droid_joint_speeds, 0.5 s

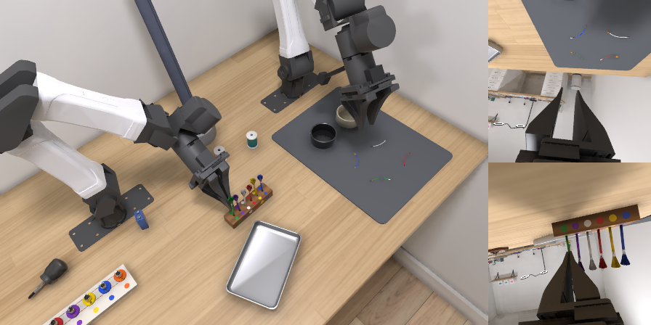R joints 71 -16 149 13 146 51, 259 -96 59, 89 3 -46, -3 100 1, 3. L joints 15 -24 126 36 90 -1, 349 225 144, 65 -17 -74, 26 97 1, 24. Camera 630 -301 761, -49 35 -80, 65 75 -8

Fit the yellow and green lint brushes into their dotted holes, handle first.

[0.00, 0.05, 0.06, -0.11, 0.00, 0.00, 1.00, 0.00, 0.00, 0.00, 0.00, 0.00, 0.00, 0.68]
